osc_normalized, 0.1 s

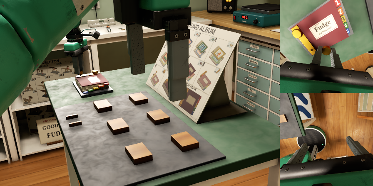R 411 -372 334, 0 0 -100, 0 -100 0, 110. L 497 546 86, 0 -1 -100, -67 -74 1, 24. Camera 234 -752 474, 35 86 -36, 92 -40 -6

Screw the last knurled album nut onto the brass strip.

[0.000, 0.002, 0.000, 0.000, 0.000, 0.000, -1.00, 0.018, 0.082, -0.023, 0.000, 0.000, 0.000, 0.99]
